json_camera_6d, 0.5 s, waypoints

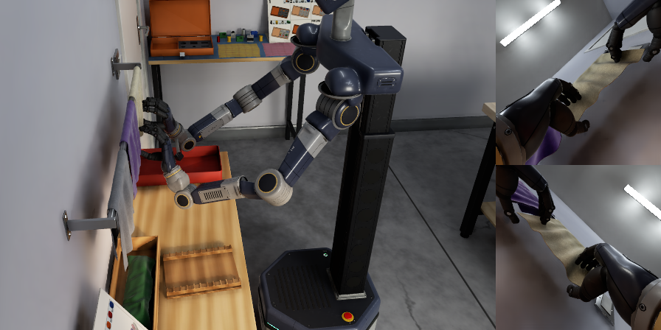R -365 -176 1717, -88 -18 -45, 47 -50 -72, 48, tips 15 16 124, 21 78 125, 4 78 125, -12 79 122, -27 82 110. L -340 -83 1563, -92 -37 -15, -39 92 8, 48, tips 15 -15 124, 21 -78 125, 4 -79 125, -13 -79 121, -28 -80 109. Base. Camera 1057, 1 -84 -54
{"right": {"position": [-0.365, -0.176, 1.717], "rotation": [0.095, 0.844, -0.527, 0.475, -0.504, -0.722], "gripper": 0.048, "thumb": [0.015, 0.016, 0.124], "index": [0.021, 0.078, 0.125], "middle": [0.004, 0.078, 0.125], "ring": [-0.012, 0.079, 0.122], "little": [-0.027, 0.082, 0.110]}, "left": {"position": [-0.340, -0.083, 1.563], "rotation": [-0.104, -0.129, 0.986, -0.387, 0.919, 0.079], "gripper": 0.048, "thumb": [0.015, -0.015, 0.124], "index": [0.021, -0.078, 0.125], "middle": [0.004, -0.079, 0.125], "ring": [-0.013, -0.079, 0.121], "little": [-0.028, -0.080, 0.109]}, "base": [0.000, 0.000, 0.000]}

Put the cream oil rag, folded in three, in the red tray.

{"right": {"position": [-0.359, -0.179, 1.716], "rotation": [0.095, 0.845, -0.527, 0.474, -0.503, -0.722], "gripper": 0.033, "thumb": [0.015, 0.023, 0.124], "index": [0.021, 0.071, 0.125], "middle": [0.004, 0.069, 0.125], "ring": [-0.012, 0.069, 0.122], "little": [-0.027, 0.076, 0.110]}, "left": {"position": [-0.333, -0.085, 1.563], "rotation": [-0.104, -0.129, 0.986, -0.387, 0.919, 0.079], "gripper": 0.032, "thumb": [0.015, -0.024, 0.124], "index": [0.021, -0.071, 0.125], "middle": [0.004, -0.070, 0.125], "ring": [-0.013, -0.070, 0.121], "little": [-0.028, -0.068, 0.109]}, "base": [0.000, 0.000, 0.000]}
